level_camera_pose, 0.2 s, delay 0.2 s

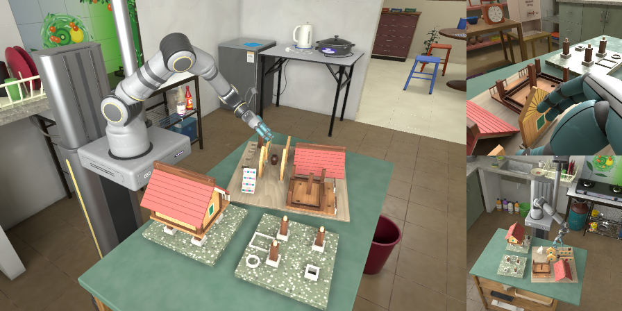R 131 500 972, 74 67 4, 5 0 -100, 45, tips 12 10 105, 18 68 105, 4 68 105. Base. Camera 641, 0 52 85, 100 1 0
R533625493574567504505500400045t500500500i500500500m500500500 B500500500

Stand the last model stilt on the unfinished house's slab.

R523631517573568509513500401045i500501500
